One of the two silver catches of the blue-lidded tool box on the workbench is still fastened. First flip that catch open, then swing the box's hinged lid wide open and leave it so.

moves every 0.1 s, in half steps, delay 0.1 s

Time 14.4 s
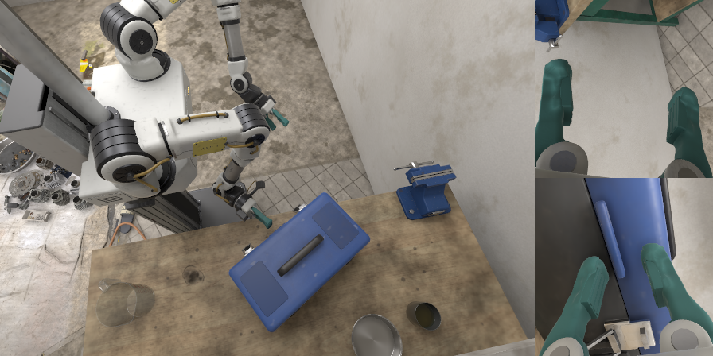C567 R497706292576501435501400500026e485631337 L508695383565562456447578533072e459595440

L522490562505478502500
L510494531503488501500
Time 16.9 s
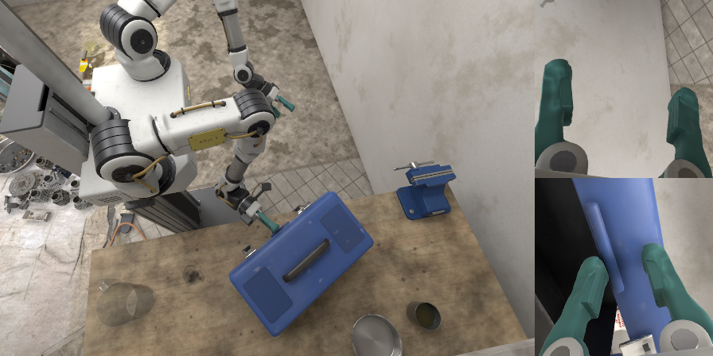C567 R503688285576501435501400499026e489615335 L512693394569564466442577528072e456590442

R538416449499494498500
R544424442499494498500
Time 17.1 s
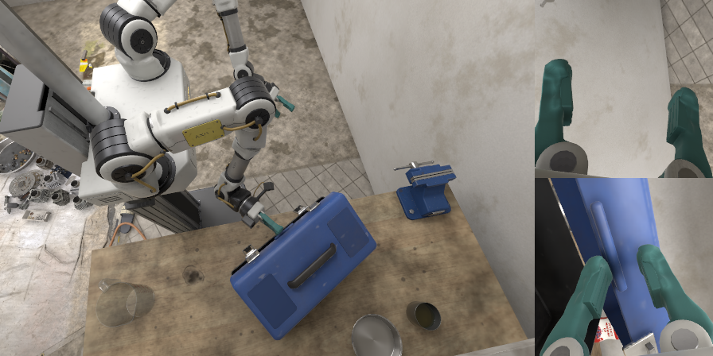C567 R506679281578501437501400499020e489606334 L512693394569564466442577528072e456590442

R547436439499494498500e499444470
R545448440
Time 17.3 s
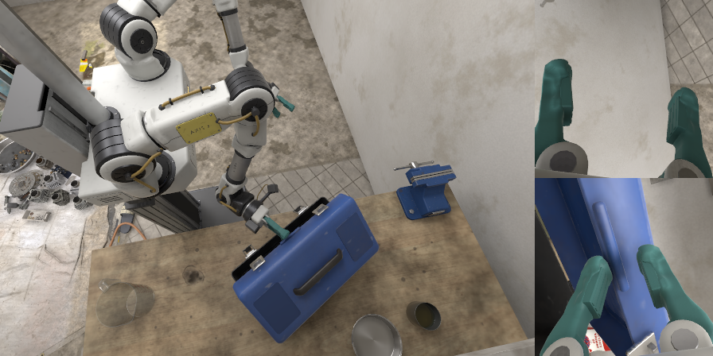C567 R510672276579501439500400499020e489599333 L512693394569564466442577528072e456590442

R541464446500496500500
R534478454500496500500
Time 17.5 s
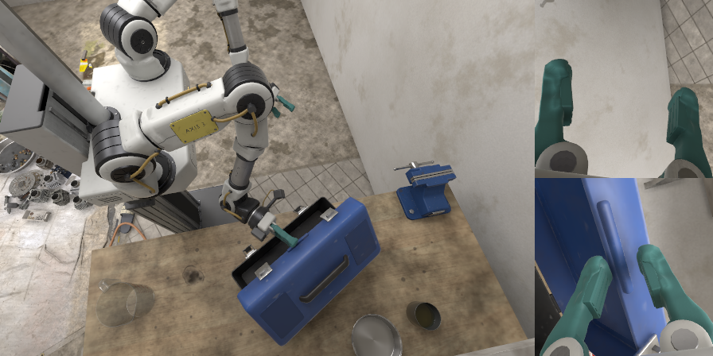C567 R515667270580500440500400499021e489595329 L512693393569564466442577528072e456590442

R520488471
R508494488
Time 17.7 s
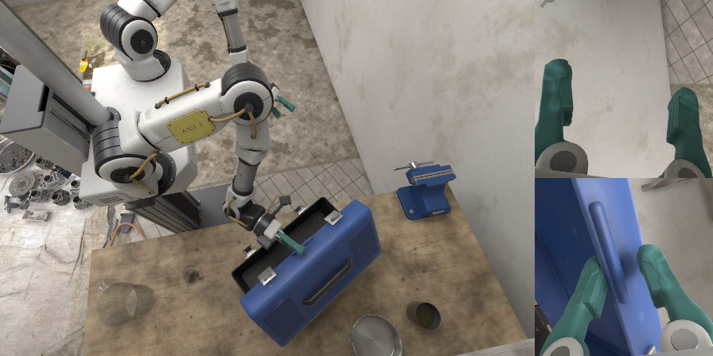C567 R519664265581501441500400499021e489593327 L512693393569564466442577528072e456590442

hold
R498498501500500500479
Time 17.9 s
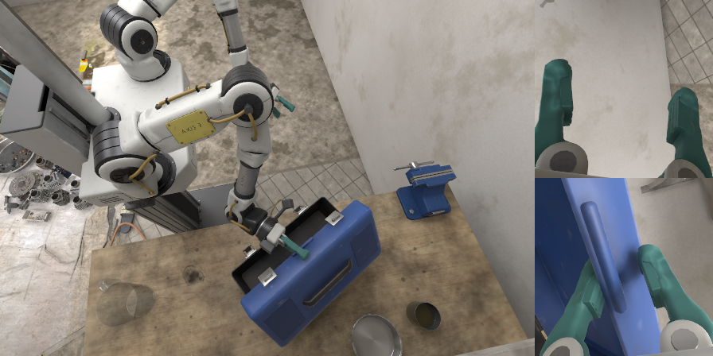C567 R520664264581501441500400499021e489593327 L512693393569564466442577528072e456590442

hold
hold
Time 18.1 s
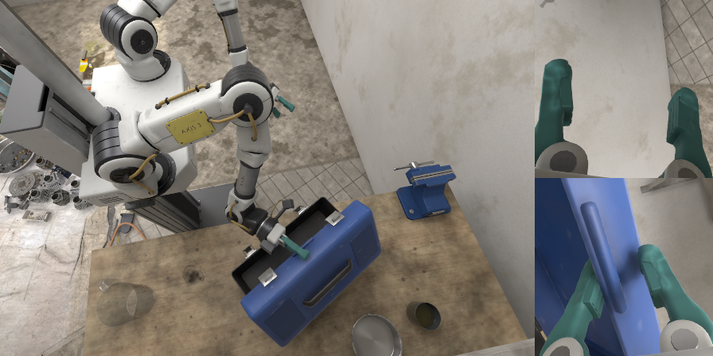C567 R520664264581501441500400499021e489593327 L512693393569564466442577528072e456590442

hold
hold
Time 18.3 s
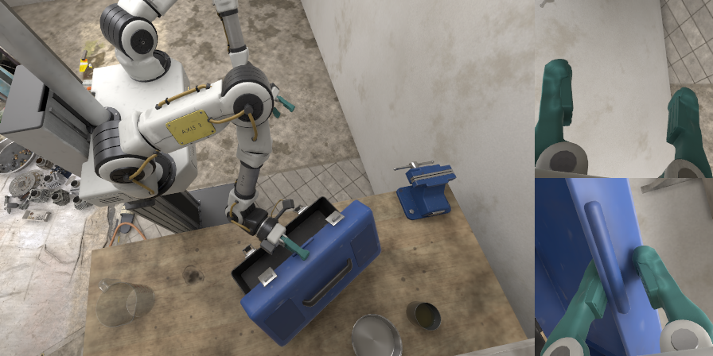C567 R520664263581500441500400500011e489593327 L512693393569564466442577528072e456590442

R495498503500498500500
R496498500
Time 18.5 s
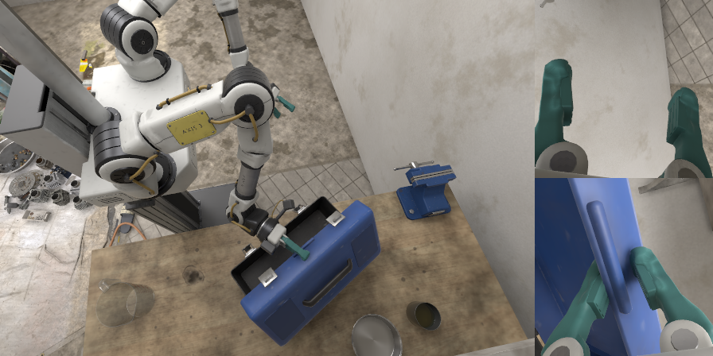C567 R520664263581499441500400501010e489593327 L512693393569564466442577528072e456590442

R510490484
R529480462506500504500
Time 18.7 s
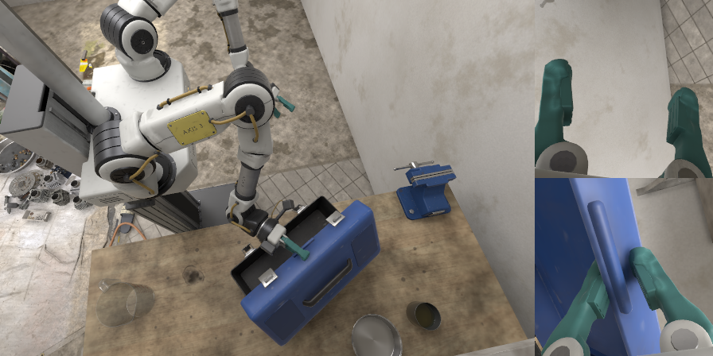C567 R521663263581498442499400502009e489594327 L512693393569564466442577528072e456590442

R548476438509500505500
R561478423512502508500
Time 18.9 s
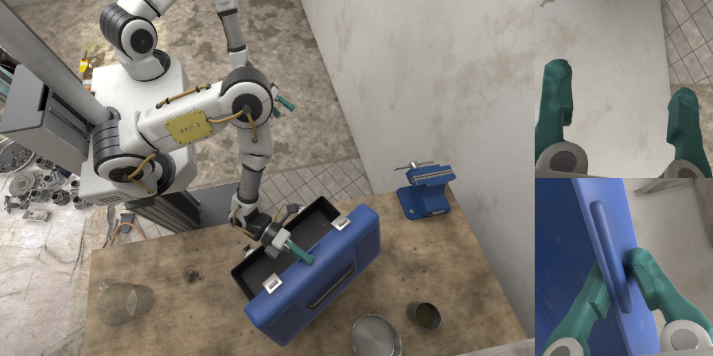C567 R524661259582499442500400502006e489592325 L512693394569564466442577528072e456590442

R570484413515502508500 L501500497
R571494410516502510500
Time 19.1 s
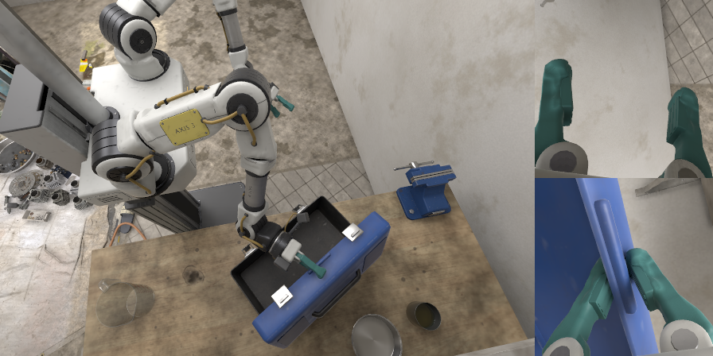C567 R530658251581502442502400499004e489590322 L512693394569564466442577528072e456590442

R565504417516500510500
R557510427511500510500
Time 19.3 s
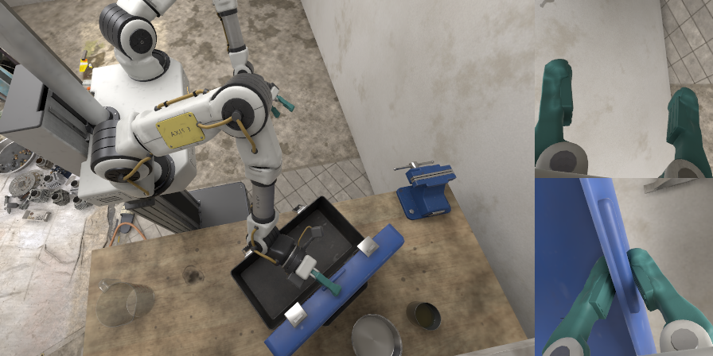C567 R537658243581510442506401492005e489588317 L512693394569564466442577528072e456591442

R546514441509500509500
R533514456505500506500
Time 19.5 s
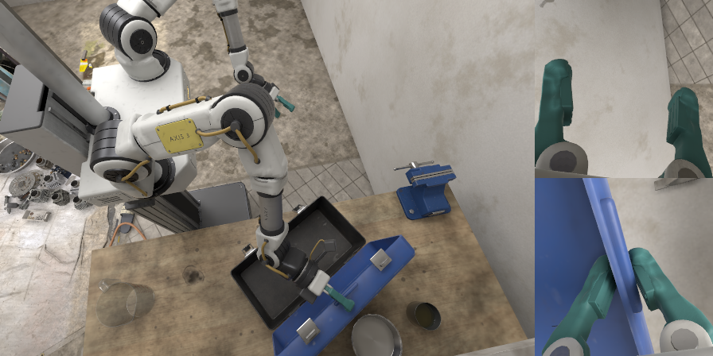C567 R543659236580516443510401486007e490588312 L512693393569564466442577528072e456591442

R518508476
hold
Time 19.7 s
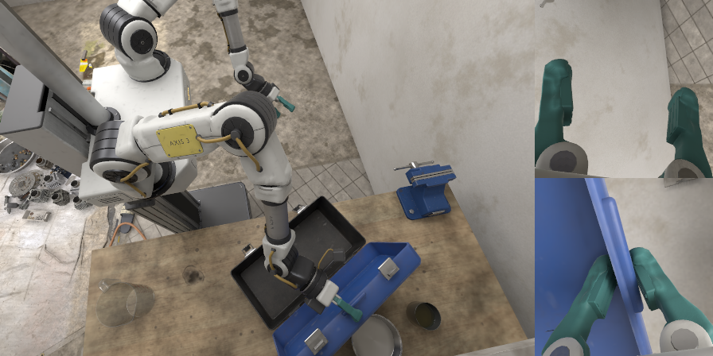C567 R546660232580520443513402483008e490588309 L512693393569564466442577528072e456591442

hold
L498498501
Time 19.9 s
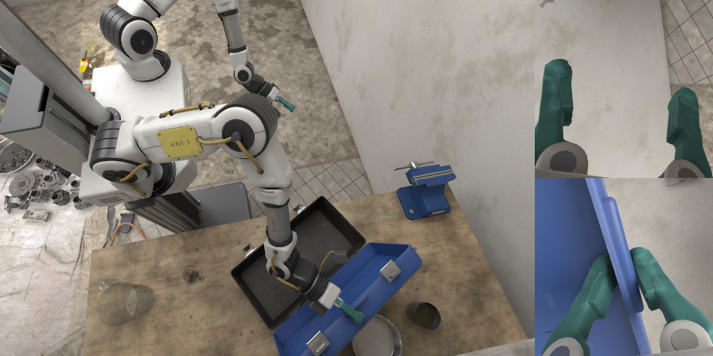C567 R546661231580520443513402483008e490589308 L512693393569564466442577528072e456591442

hold
R499498498497498499525
hold
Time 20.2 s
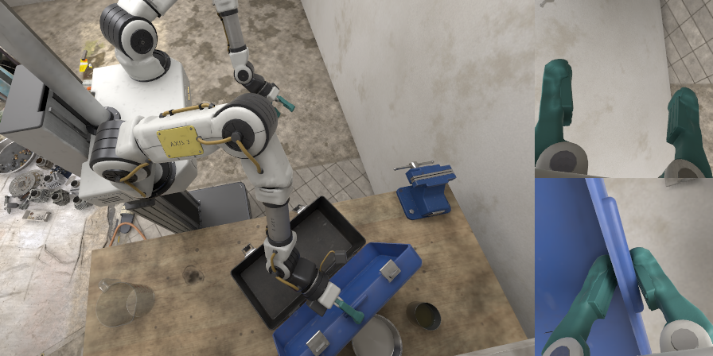C567 R546660232580520443513402483008e490589308 L512693393569564466442577528072e456590442

hold
R498498501
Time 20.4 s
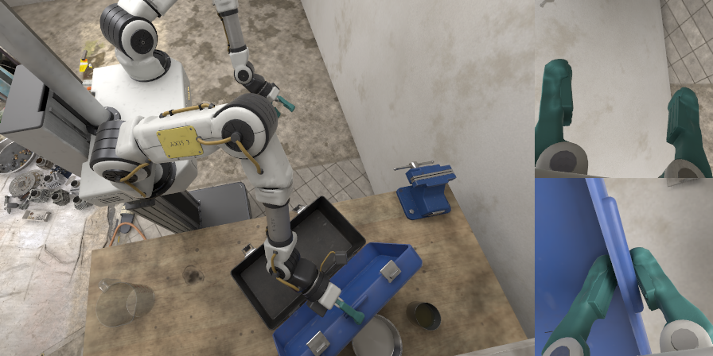C567 R546661231580521443513402483008e490589308 L512693393569564466442577528072e456590442

hold
hold
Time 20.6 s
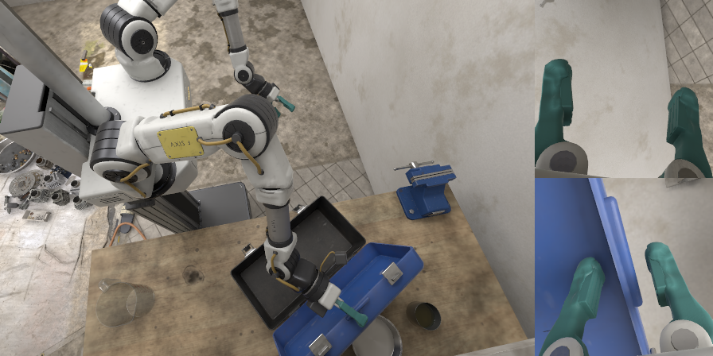C567 R546661231580520443513402484033e490589308 L512693393569564466442577528072e456590442

R486498509497500499539
R468498521
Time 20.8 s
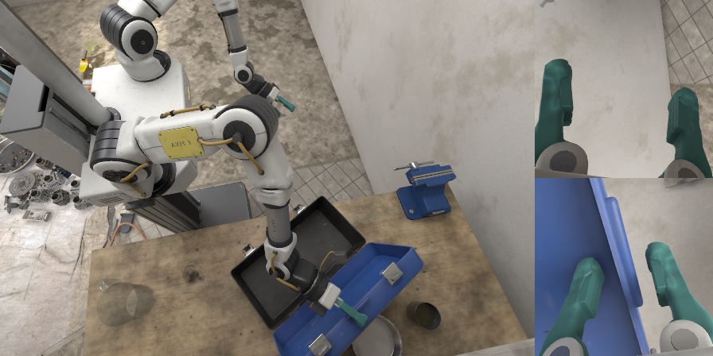C567 R546661231580519443512402484037e490589308 L512693393569564466442577528072e456590442

R443494540503500505500
R423488553509500515500
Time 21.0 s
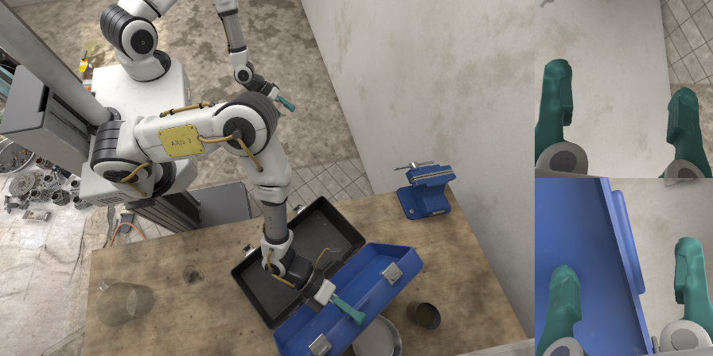C567 R543661234580519443513402485072e490589309 L512693393569564466442577528072e456590442

R410484564514498526500
R403482567518498534500
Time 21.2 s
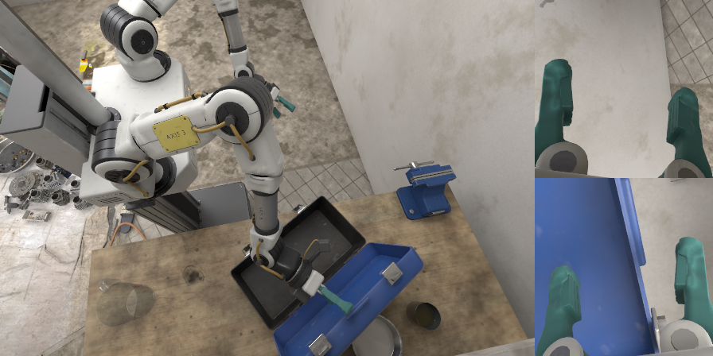C567 R535660239579526444519404481072e488584312 L512693393569564466442577528072e456590442

R413484560518498534500
R427488547516498530500
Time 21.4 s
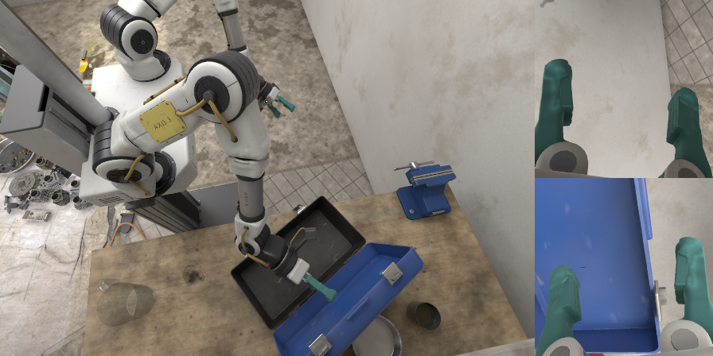C567 R526658246576538447530408476072e483575316 L512693393569564466442577528072e456590442

R454494530510498522500
R477498513
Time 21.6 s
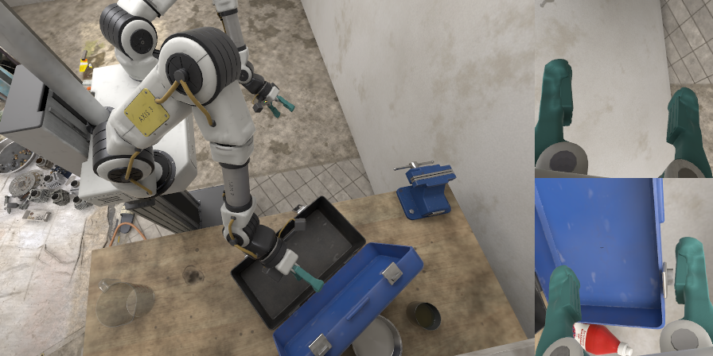C567 R520657250572547449538412472072e477567317 L512693394569564466442577528072e456590442

R493500503
hold
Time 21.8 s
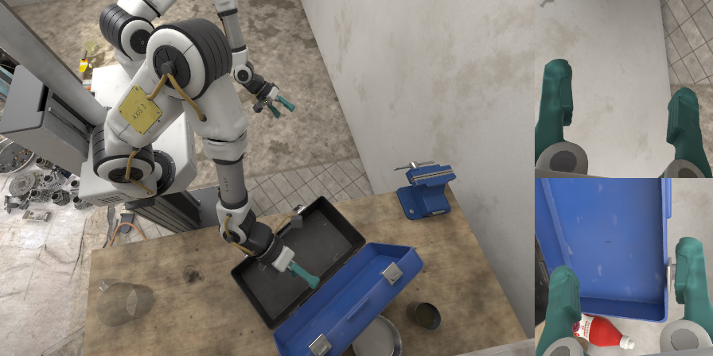C567 R518657251571550450541413471072e474564318 L512693393569564466442577528072e456591442

hold
hold
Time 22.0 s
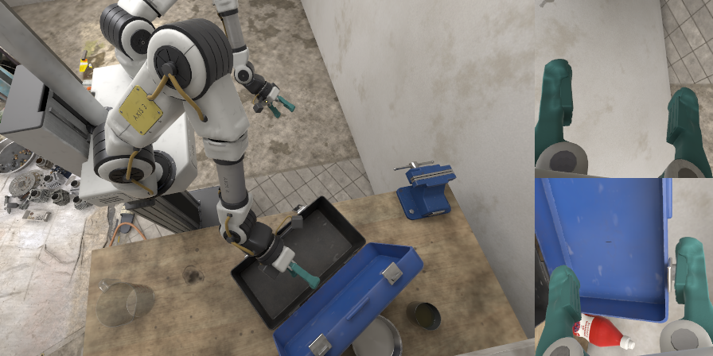C567 R519657251571550450541413471072e474564318 L512693393569564466442577528072e456591442

hold
R496496500
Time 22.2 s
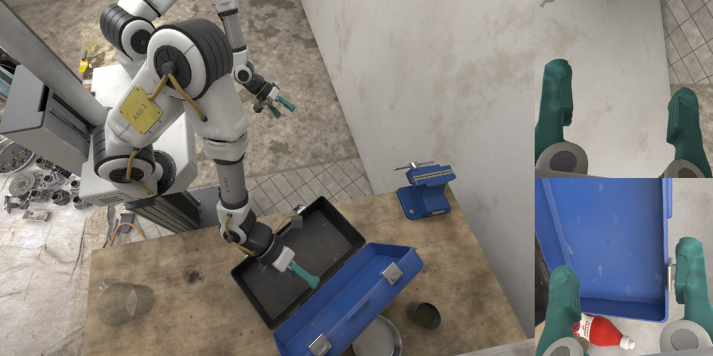C567 R519657251571550450541413471072e474564318 L512693393569564466442577528072e456590442

hold
hold
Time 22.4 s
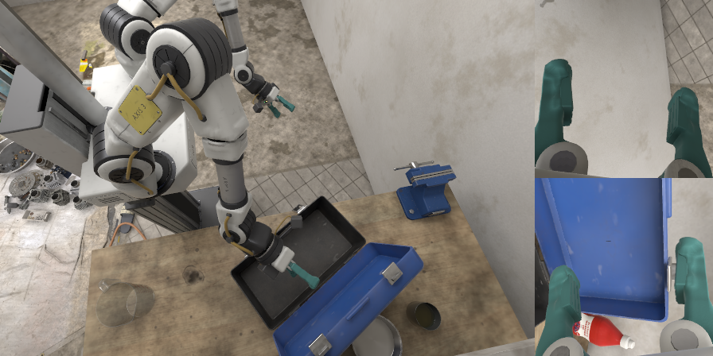C567 R518657251571550450541413471072e474564318 L512693393569564466442577528072e456590442

hold
hold
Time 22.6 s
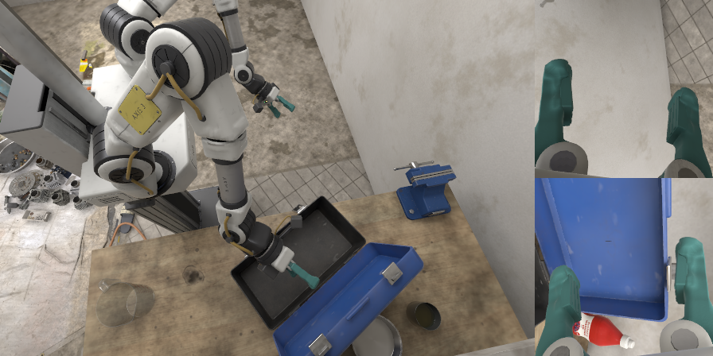C567 R518657251571550450541413471072e474564318 L512693393569564466442577528072e456590442

hold
hold
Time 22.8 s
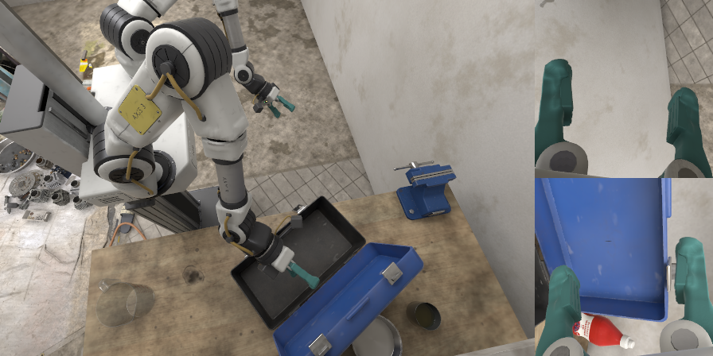C567 R518657251571550450541413471072e474564318 L512693393569564466442577528072e456590442

hold
hold
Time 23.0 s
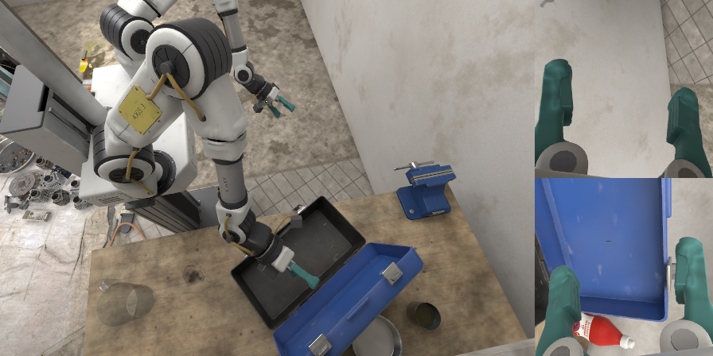C567 R518657251571550450541413471072e474564318 L512693393569564466442577528072e456590442

hold
hold
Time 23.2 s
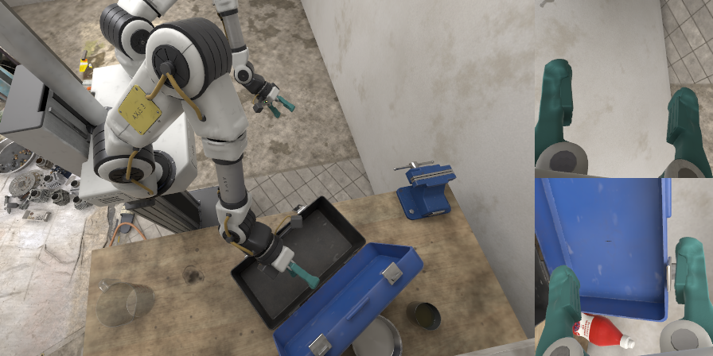C567 R518657251571550450541413471072e474564318 L512693393569564466442577528072e456590442

done
